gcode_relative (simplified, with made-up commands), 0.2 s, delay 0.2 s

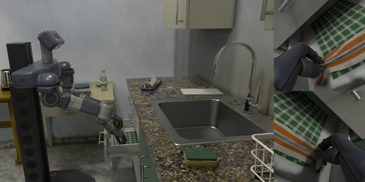R 438 106 513, 0 0 -100, 100 0 0, 0, tips 18 55 122, 22 68 127, 4 67 125, -12 59 122, -28 61 109. L 440 355 515, 0 0 -100, -100 0 0, 0, tips 16 -39 124, 21 -52 126, 5 -51 127, -12 -47 121, -28 -49 110. Base. Camera 389 -1378 1334, 12 95 -27, 99 -13 -1

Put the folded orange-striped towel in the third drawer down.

T1 G91 G1 X8.5 Y0.0 Z-4.7
T2 G91 G1 X5.7 Y0.1 Z-6.8
